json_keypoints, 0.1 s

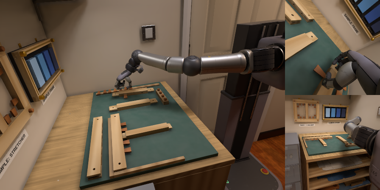R -198 -736 67, 2 -1 -100, -3 -100 1, 16, tips 14 20 90, 14 59 91, 5 37 62, -8 34 55. Base. Camera 620 -771 449, -87 15 -46, 21 98 -8
{"arm": {"points": [-200.9, -734.8, 187.0, -197.4, -717.8, 66.9, -198.5, -753.5, 67.1], "thumb": [14.2, 19.6, 90.2], "index": [14.1, 59.1, 91.4], "middle": [5.2, 36.8, 61.9], "ring": [-8.1, 33.7, 55.5]}, "base": [0.0, 0.0, 0.000]}

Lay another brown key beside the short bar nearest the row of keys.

{"arm": {"points": [-199.9, -734.0, 187.6, -196.3, -716.8, 67.6, -197.4, -752.8, 67.8], "thumb": [14.3, 19.3, 90.2], "index": [14.1, 59.1, 91.3], "middle": [5.2, 36.9, 62.1], "ring": [-8.1, 33.8, 55.0]}, "base": [-3.8, -3.7, 0.000]}
